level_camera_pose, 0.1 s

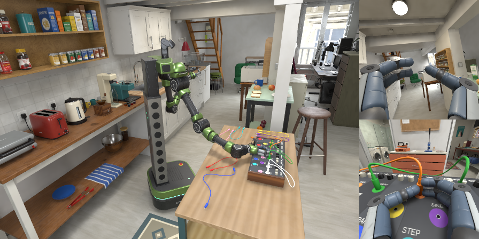R 578 796 1254, 97 6 -24, -23 -9 -97, 2, tips 0 -8 126, 12 11 130, -12 11 131. L 176 430 2469, 50 -51 70, 86 22 -46, 21, tips 0 20 130, 12 -18 131, -12 -18 131. Base. Camera 877, -2 39 92, 100 5 0
R644699563597506476477491403002t500500500i500500500m500500500 L544607867550449570586522454021t500500500i500500500m500500500 B500500500

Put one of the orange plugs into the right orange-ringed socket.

R644699563597506476477491403000t500518486i500483489m500481488
